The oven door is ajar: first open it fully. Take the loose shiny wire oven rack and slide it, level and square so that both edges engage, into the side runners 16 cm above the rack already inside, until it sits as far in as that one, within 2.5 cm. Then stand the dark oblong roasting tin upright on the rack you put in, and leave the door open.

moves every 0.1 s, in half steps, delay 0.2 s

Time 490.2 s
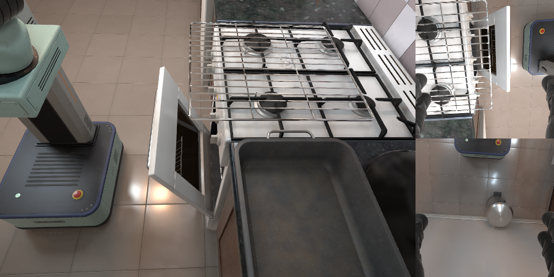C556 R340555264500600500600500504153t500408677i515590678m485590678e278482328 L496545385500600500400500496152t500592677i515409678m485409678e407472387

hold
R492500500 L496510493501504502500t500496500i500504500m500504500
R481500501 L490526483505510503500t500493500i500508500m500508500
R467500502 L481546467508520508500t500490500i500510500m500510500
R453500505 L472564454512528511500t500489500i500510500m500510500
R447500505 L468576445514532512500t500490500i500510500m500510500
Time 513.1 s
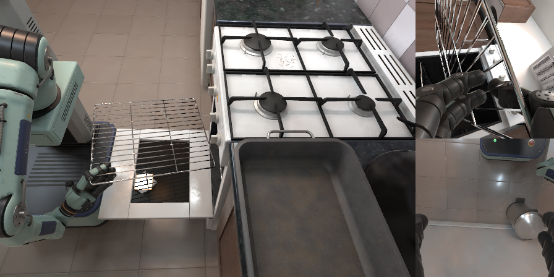C556 R282590269500600500600500504153t500408677i515590678m485590678e246510349 L416705352566461564470408474002t500516676i515492676m485491677e383646291

L501500502513514489500
L501500502514514487500
L501500502511514488500
L501498504511512488500
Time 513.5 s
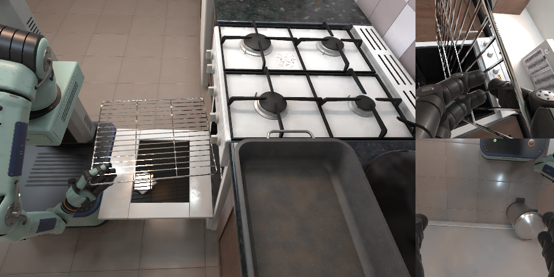C556 R282590269500600500600500504153t500408677i515590678m485590678e246510349 L416705352570455556463411474002t500516676i515492676m485491677e376650293

L501498502509508490500
L501498502
hold
hold
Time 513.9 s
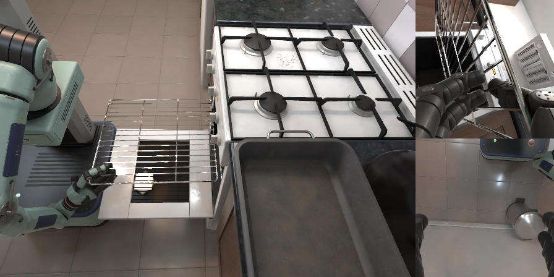C556 R282590269500600500600500504153t500408677i515590678m485590678e246510349 L416706352572450549457413474001t500516676i515492677m485491677e370654296

L503496503
L509496504
L517498504
L522498503507502496500
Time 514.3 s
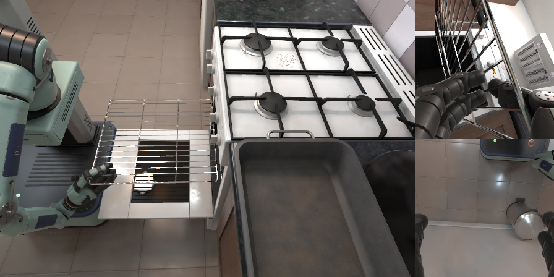C556 R282590269500600500600500504153t500408677i515590678m485590678e246510349 L416706352572450549458413474002t500516676i515492677m485491677e370654296

L520496503
L514496503
hold
hold
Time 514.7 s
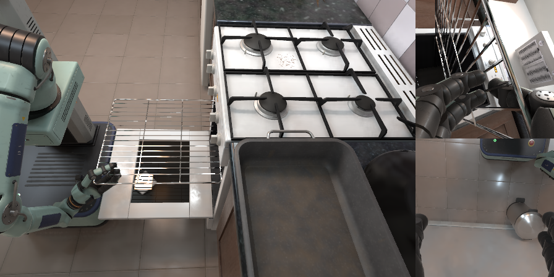C556 R282590269500600500600500504153t500408677i515590678m485590678e246510349 L420706353573451548458413474002t500516676i515492677m485491677e373655296

Lt500472484i500517494m500523488
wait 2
L506496501
L512496501506498493500
L518496502
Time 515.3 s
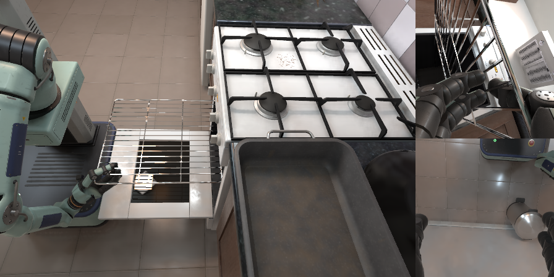C556 R282590269500600500600500504153t500408677i515590678m485590678e246510349 L421706353573451548458413474002t500516676i515491677m485491677e373655296

L522496503
L526496502
L534496502
L540494504
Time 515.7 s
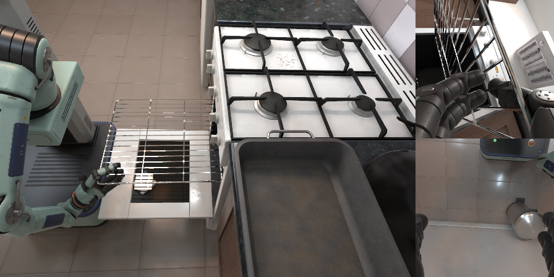C556 R282590269500600500600500504153t500408677i515590678m485590678e246510349 L424706352573451548458413474002t500516676i515491677m485491677e375655296

L549494504
L561496505504500493500
L577498505e555498503
L592496504e565498506
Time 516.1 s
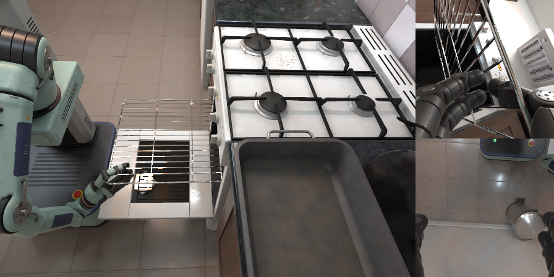C556 R282590269500600500600500504153t500408677i515590678m485590678e246510349 L433706353572451548458413474002t500516676i515491678m485491677e379655296

L601496507e560500509
L606498506e552504513
L606498506e552504515
L606498506e551504517
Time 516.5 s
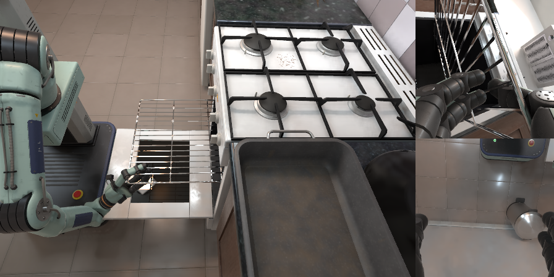C556 R282590269500600500600500504153t500408677i515590678m485590678e246510349 L452706354572451548458413474002t500516676i515491678m485491677e392655296

L606496506i500518492e549504520
L606496504e550504523
L606496506e550506525
L606498506e549508529
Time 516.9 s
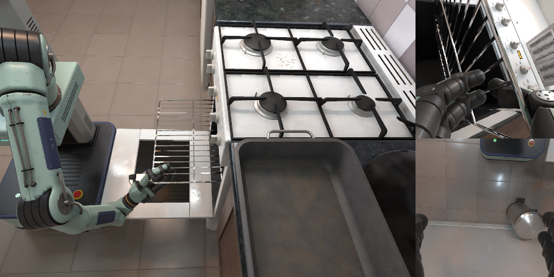C556 R282590269500600500600500504153t500408677i515590678m485590678e246510350 L474706355572451548458413474002t500516676i515491678m485491677e405656299

L604496505e548510532
L604496505e547510536
L606498506e546512540
Re496490499 L606498506e546516546
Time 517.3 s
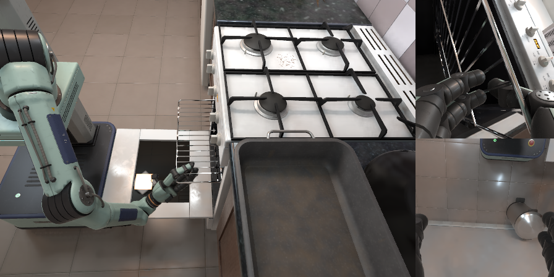C556 R282590269500600500600500504153t500408677i515590678m485590678e246511350 L496706356572451548458413474002t500516676i515491678m485491677e417657304

L592496504e538514545
Re500492500 L567496502e526514535
L541498502e513510524
Re500492500 Le501506513
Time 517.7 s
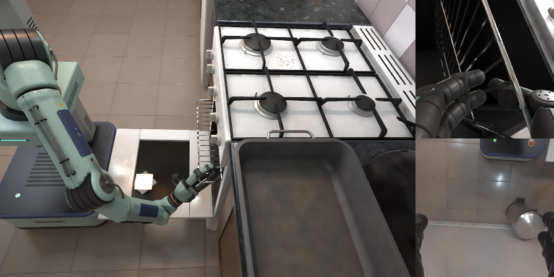C556 R282590269500600500600500504153t500408677i515590678m485590678e246510349 L515706357572451548458413474002t500516676i515491678m485491677e428659312

Re498494500 L504498501e494508509
Le492502506
hold
hold
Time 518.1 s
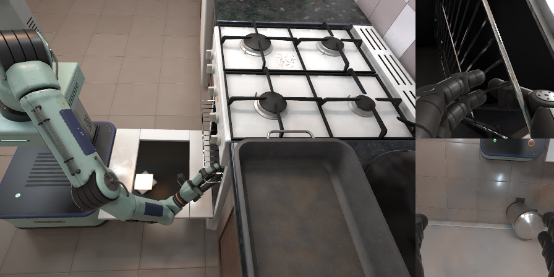C556 R282590269500600500600500504153t500408677i515590678m485590678e246511350 L519706356573451548458413474002t500516676i515491678m485491677e430660314

hold
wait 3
L500492500
hold
hold
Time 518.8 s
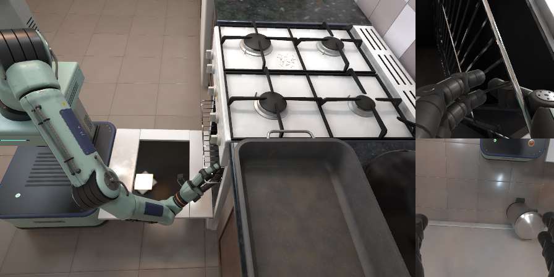C556 R282590269500600500600500504153t500408677i515590678m485590678e246510349 L519706356572450548458413474002t500516676i515491678m485491677e430661315

hold
L500496502498500501500t500478489i500514494m500517492
L500496502494500507500t500492497i500505498m500506498
L500494500493498511500t500501500i500499500m500499500
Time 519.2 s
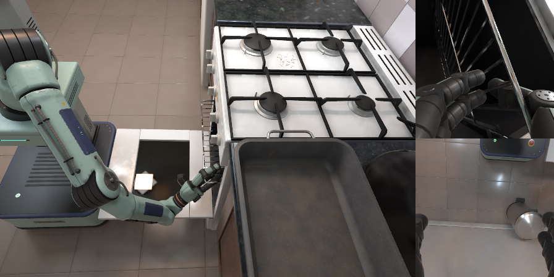C556 R282590269500600500600500504153t500408677i515590678m485590678e246510349 L519706356572451548458413474002t500516676i515491678m485491677e430661315

L498494500492498515500
L498494500486496521500t500502500i500498500m500498500
L498496500484496525500t500502500i500499500
L499496498483496527500t500504500i500497500m500497500
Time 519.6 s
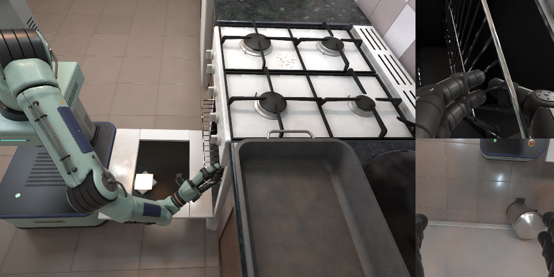C556 R282590269500600500600500504153t500408677i515590678m485590678e246510349 L519706356576461551467408479003t500516676i515490678m485490677e432652310

L499498504486496525500t500507500i500490500m500491500
L501498519490494516500t500510500i500486500m500487500
L507500539496494507500t500512501i500486500m500486501
L513500565498490501500t500508501m500490501
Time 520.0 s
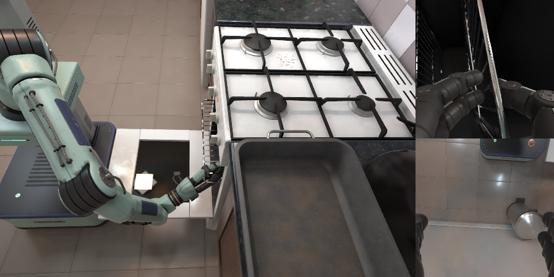C556 R282590269500600500600500504153t500408677i515590678m485590678e246510349 L519705357580481556484402489010t500520676i515487678m485487677e437635304

L519498583498488501500t500503500
L521498592500488502500m500497500
L521500590500488502500t500499500
L531500576500490502500t500499500
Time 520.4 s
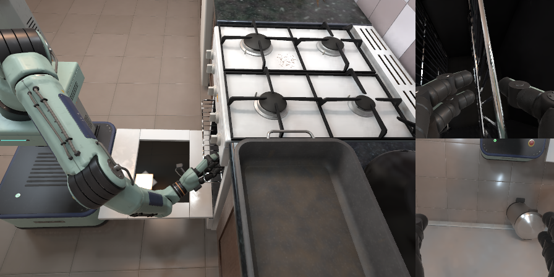C556 R282590269500600500600500504153t500408677i515590678m485590678e246510349 L521705369577485562488401491034t500531677i515473678m485474678e443632308

L543498558500492500500e541502543
L557498537
L568500523498498500500
L575500514
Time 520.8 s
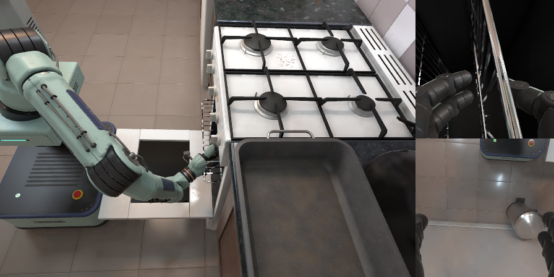C556 R282590269500600500600500504153t500408677i515590678m485590678e246510349 L527706385573485567490401490034t500529676i515473678m485472678e451633316

L572498510
R500498500 L558500506
L542500504
L522498501
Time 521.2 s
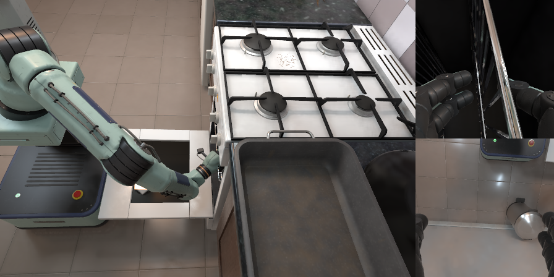C556 R282590269500600500600500504153t500408677i515590678m485590678e246510349 L541706388572485568489401490034t500529676i515473678m485472678e456636324

L510498502
hold
L500500502500500502500
hold
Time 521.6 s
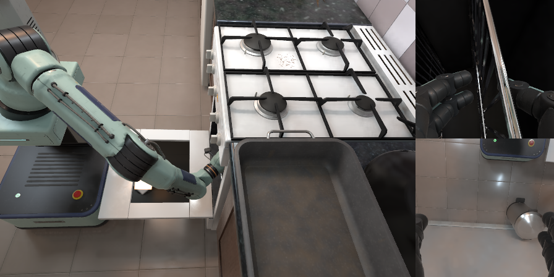C556 R282590269500600500600500504153t500408677i515590678m485590678e246510349 L547705389572485568489401490034t500529676i515473678m485472678e458637327

L488500497t500503500i500497500m500497500
L468498494
L441498488i500497500
L414498483e475478459
